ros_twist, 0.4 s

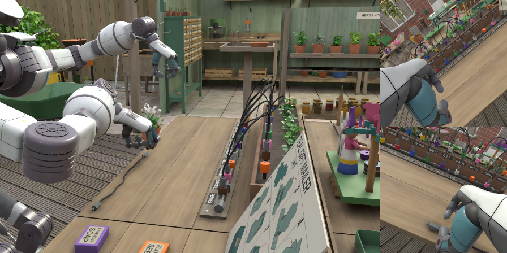R 577 182 37, 0 21 -98, 100 0 0, 9, tips 24 37 133, 26 79 135, 9 54 93. L 553 571 235, -1 0 -100, -99 16 1, 9, tips 24 -37 133, 26 -80 135, 9 -54 93. Base. Camera 1051 -1026 499, -23 93 -28, 97 23 -1

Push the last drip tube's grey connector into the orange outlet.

right_twist: {linear: {x: 0.002, y: 0.038, z: -0.081}, angular: {x: 0.00, y: 0.01, z: 0.05}}
right_gripper: {position: 0.009}
right_thumb: {thumb_x: 0.000, thumb_y: 0.000, thumb_z: 0.000}
right_index: {index_x: 0.000, index_y: 0.000, index_z: 0.000}
right_middle: {middle_x: 0.000, middle_y: 0.000, middle_z: 0.000}
left_twist: {linear: {x: 0.000, y: 0.000, z: 0.000}, angular: {x: 0.00, y: 0.00, z: 0.00}}
left_gripper: {position: 0.009}
left_thumb: {thumb_x: 0.000, thumb_y: 0.000, thumb_z: 0.000}
left_index: {index_x: 0.000, index_y: 0.000, index_z: 0.000}
left_middle: {middle_x: 0.000, middle_y: 0.000, middle_z: 0.000}
cmd_vel: {linear: {x: 0.000, y: 0.000}, angular: {z: 0.000}}
